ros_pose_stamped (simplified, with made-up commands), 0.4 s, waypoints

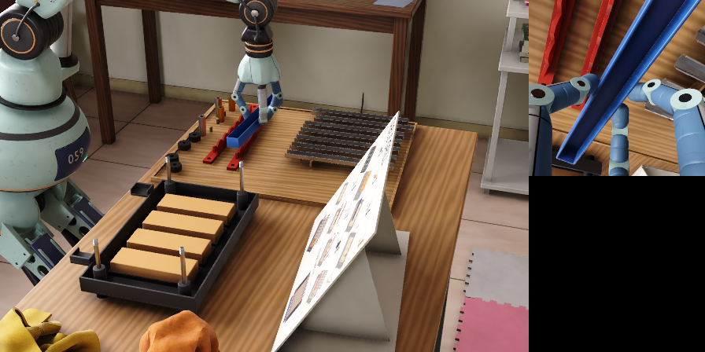R 481 79 875, 0 0 -100, 100 -5 0, 26, tips 0 -27 147, 13 12 143, -13 12 143. Base. Camera 1011 -1388 1585, -29 82 -48, 94 33 -1
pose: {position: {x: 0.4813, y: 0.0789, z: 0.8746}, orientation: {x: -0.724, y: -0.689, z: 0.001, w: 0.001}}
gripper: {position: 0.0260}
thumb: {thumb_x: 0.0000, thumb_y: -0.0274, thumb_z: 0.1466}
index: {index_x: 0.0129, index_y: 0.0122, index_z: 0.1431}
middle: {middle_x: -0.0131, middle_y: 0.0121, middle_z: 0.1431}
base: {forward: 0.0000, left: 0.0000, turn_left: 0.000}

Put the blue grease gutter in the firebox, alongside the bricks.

pose: {position: {x: 0.4538, y: -0.0177, z: 0.9057}, orientation: {x: -0.718, y: -0.696, z: 0.010, w: 0.006}}
gripper: {position: 0.0110}
thumb: {thumb_x: 0.0000, thumb_y: -0.0131, thumb_z: 0.1413}
index: {index_x: 0.0075, index_y: 0.0049, index_z: 0.1397}
middle: {middle_x: -0.0073, middle_y: 0.0039, middle_z: 0.1390}
base: {forward: -0.0002, left: 0.0001, turn_left: 0.000}
